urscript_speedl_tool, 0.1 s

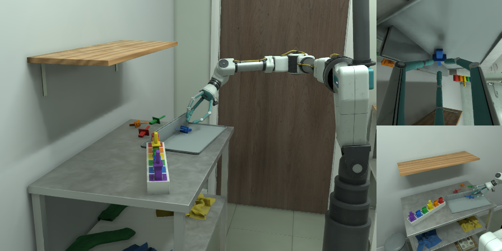R 12 505 1919, -53 63 -57, 42 -39 -82, 34, tips 0 -24 199, 20 11 200, -20 12 199. Base. Camera 567, 0 27 96, 100 -1 0

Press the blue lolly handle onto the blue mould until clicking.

speedl(in_tool([-0.002, -0.003, 0.005, 0.00, 0.00, 0.00]), a=5)
rq_move(205)
set_thumb([0.000, 0.000, 0.000])
set_index([0.000, 0.000, 0.000])
set_middle([0.000, 0.000, 0.000])
set_base([0.000, 0.000, 0.00])
